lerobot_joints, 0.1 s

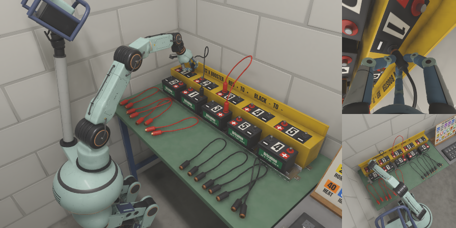R joints -16 29 61 -16 49 22, 697 151 187, 53 -2 -85, 85 2 53, 20, tips 0 -16 144, 17 10 145, -16 9 145. Torso joints 126. Base. Camera -265 -962 949, 46 65 -61, 79 -61 -5
{"j1.pos": -16.1, "j2.pos": 29.2, "j3.pos": 60.6, "j4.pos": -16.2, "j5.pos": 48.7, "j6.pos": 21.6, "grip.pos": 14, "thumb_x.pos": 0.0, "thumb_y.pos": -16.0, "thumb_z.pos": 144.2, "index_x.pos": 16.9, "index_y.pos": 10.0, "index_z.pos": 145.0, "middle_x.pos": -15.7, "middle_y.pos": 9.0, "middle_z.pos": 145.1, "t1.pos": 126.4, "forward.pos": 0.0, "left.pos": 0.0, "turn_left.pos": 0.0}

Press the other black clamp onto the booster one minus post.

{"j1.pos": -16.0, "j2.pos": 29.4, "j3.pos": 60.8, "j4.pos": -16.3, "j5.pos": 48.4, "j6.pos": 21.7, "grip.pos": 3, "thumb_x.pos": 0.0, "thumb_y.pos": -2.1, "thumb_z.pos": 137.2, "index_x.pos": -10.0, "index_y.pos": -3.2, "index_z.pos": 128.0, "middle_x.pos": 11.3, "middle_y.pos": -0.3, "middle_z.pos": 129.1, "t1.pos": 126.3, "forward.pos": -0.2, "left.pos": -0.1, "turn_left.pos": 0.0}
